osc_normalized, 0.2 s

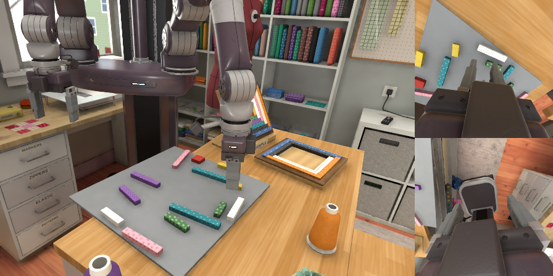R 332 -104 861, 0 0 -100, 0 -100 0, 94. L 429 408 784, 2 6 -100, 100 -4 2, 31. Base. Camera 967 407 1130, -90 -11 -41, -15 99 5

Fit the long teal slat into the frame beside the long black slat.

[0.000, 0.000, 0.000, 0.000, 0.000, 0.000, -1.00, 0.193, -0.216, -0.057, -0.028, 0.022, -0.218, 0.34, 0.000, 0.000, 0.000]
